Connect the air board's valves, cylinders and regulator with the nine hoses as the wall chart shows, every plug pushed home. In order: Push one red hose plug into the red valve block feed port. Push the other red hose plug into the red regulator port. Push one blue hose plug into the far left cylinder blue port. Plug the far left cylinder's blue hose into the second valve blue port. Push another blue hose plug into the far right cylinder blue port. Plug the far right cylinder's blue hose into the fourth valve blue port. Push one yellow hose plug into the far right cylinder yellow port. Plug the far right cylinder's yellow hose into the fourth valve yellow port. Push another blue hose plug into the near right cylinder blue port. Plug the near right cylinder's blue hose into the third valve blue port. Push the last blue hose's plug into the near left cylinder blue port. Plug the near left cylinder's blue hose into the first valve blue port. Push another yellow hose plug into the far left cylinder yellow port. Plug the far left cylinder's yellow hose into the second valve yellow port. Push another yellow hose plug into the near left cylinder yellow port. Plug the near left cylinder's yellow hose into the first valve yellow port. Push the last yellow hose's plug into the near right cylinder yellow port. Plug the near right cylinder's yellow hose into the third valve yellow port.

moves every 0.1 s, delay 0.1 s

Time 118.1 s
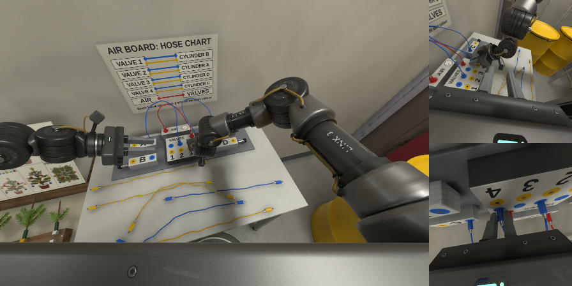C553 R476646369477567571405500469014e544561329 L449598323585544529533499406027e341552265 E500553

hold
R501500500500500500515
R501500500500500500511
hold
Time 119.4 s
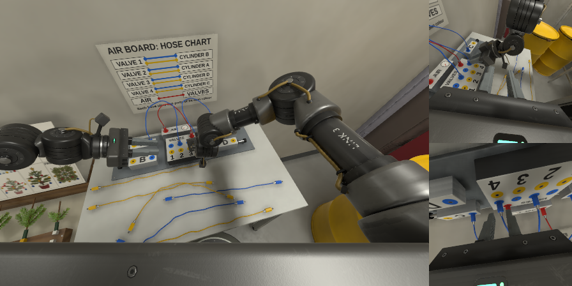C553 R479636361476566571405500468025e548555330 L453600322585545528532499405027e343553271 E500553

R518448453506486507500 L529515491499508503500
R527452460502489516500 L531516490499511505500
R536458470496495524503 L533517489499513506500
R539466480489502530500 L534517490499513506500
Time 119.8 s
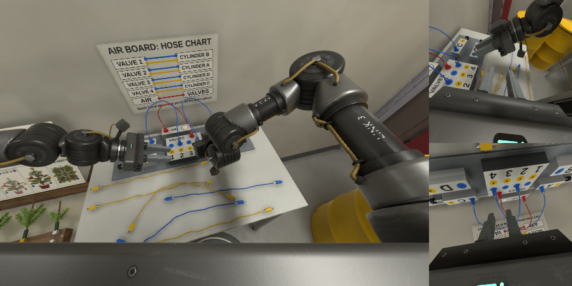C553 R487617345457558569412490454025e569547331 L464606318585549517520499402027e351556285 E500553

R538472487484506534500 L534517489499514506500
R538474493479509536500 L534517488500514507500e534499545
R538474495476510538500 L534519487500515507500e540498547
R538474496472509538500 L535519487501516507500
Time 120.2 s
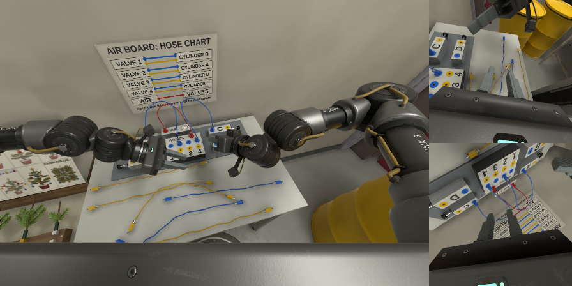C553 R500607340439550562423444470028e611566315 L477613314583556501502499400027e362556302 E500553

R539477497469508537500 L535520487501517507500
R540478499466507536500 L536520488501517507500
R540480499464506534500 L536520488501516508500
R541480499462505532500 L535520488502515507500
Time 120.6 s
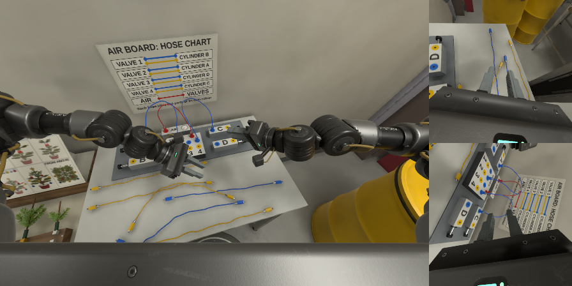C553 R516598339424540551459409509028e635566294 L491621309575564484480500402027e381557318 E500553

R540480499461504529500 L533520488502514506500
R539481499460505526500 L529520490502510504500e547505521
R539481500459506524500e521484465 L526519492501507503500
R539482501458509521500 L521518494501504502500
